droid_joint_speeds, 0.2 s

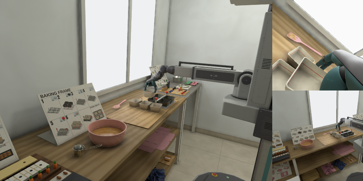R joints -9 89 125 3 -52 -5, 752 141 160, 1 0 -100, 97 23 1, 78, tips 15 -1 122, 24 92 122, 6 93 123, -8 30 72, -17 31 63. Torso joints 686. Base. Camera -222 1418 570, 64 -72 -25, -74 -67 4

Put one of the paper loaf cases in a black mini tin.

[0.38, 0.00, 0.033, 0.29, -0.03, -0.48, 0.32, 0.000, 0.000, 0.000, 0.000, 0.000, 0.000, 0.000, 0.000, 0.000, 0.000, 0.000, 0.000, 0.000, 0.000, 0.000, 0.000, 0.000, 0.000, 0.00]
